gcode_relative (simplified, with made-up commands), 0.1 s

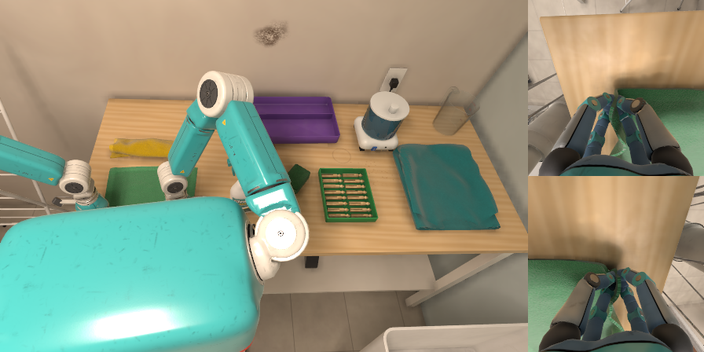R 288 -50 27, -10 1 -99, -60 80 7, 0, tips 0 -5 123, 8 0 124, 0 8 125, -5 0 126. L 320 190 27, -11 1 -99, 80 60 -8, 1, tips 0 5 124, 6 0 123, 0 -9 126, -7 0 126. Base. Camera -204 -152 992, 54 -15 -83, -18 -98 7

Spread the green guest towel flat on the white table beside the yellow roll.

T2 G91 G1 X0.0 Y0.0 Z0.0 A0.0 B0.0 C0.0 S0.0
